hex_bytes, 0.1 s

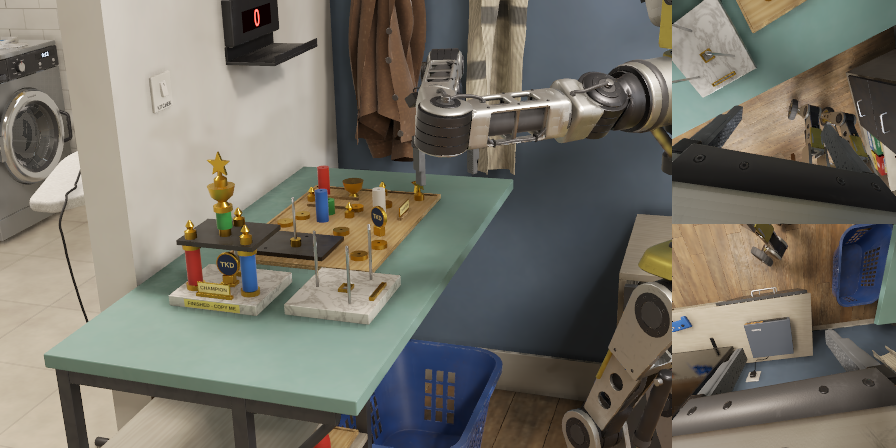R 790 372 2173, 0 100 0, -96 0 27, 110. L 186 563 1836, 0 100 0, 87 0 49, 110. Base. Camera 793, -2 34 94, 100 5 0

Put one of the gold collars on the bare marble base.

8008008008008008000008008008008008008000008548018A0
